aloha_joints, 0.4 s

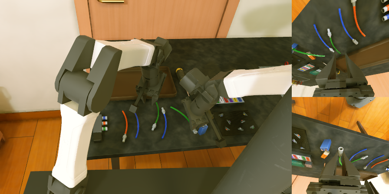R joints 41 9 120 34 100 25, 310 -96 65, 33 5 -94, -25 97 -4, 13. L joints 34 24 91 46 93 11, 401 68 105, 29 -15 -94, 39 92 -2, 29. Camera -144 144 701, 69 -8 -72, -5 -100 6
[0.596, 0.418, 1.595, 0.797, 1.616, 0.192, 0.39, 0.723, 0.165, 2.095, 0.590, 1.753, 0.436, 0.17]

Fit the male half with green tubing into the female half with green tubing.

[0.640, 0.418, 1.648, 0.754, 1.630, 0.223, 0.39, 0.691, 0.018, 2.084, 0.658, 1.806, 0.172, 0.11]
